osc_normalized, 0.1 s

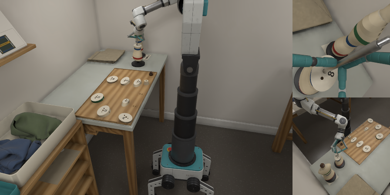R 432 -677 1029, 26 -72 -65, -90 -43 12, 5, tips 0 -14 166, 6 5 166, -3 4 167. Base. Camera 44 1159 1652, 15 -83 -55, -99 -16 -3

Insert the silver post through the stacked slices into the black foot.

[0.000, 0.000, 0.000, 0.000, 0.000, 0.000, 1.00, 0.000, 0.000, 0.000, 0.000, 0.000, 0.000, 0.000, 0.000, 0.000, 0.000, 0.000, 0.000]
